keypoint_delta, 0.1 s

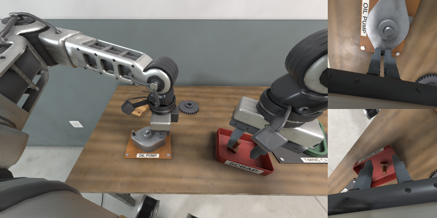R 193 260 133, 0 100 0, -83 0 56, 40. L -6 321 216, 0 100 1, 5 -1 100, 9. Base. Head 19 44. Camera 1211, 0 70 72, 100 0 0

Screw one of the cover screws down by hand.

R500500500 L501500500499500491500499509 B500500500
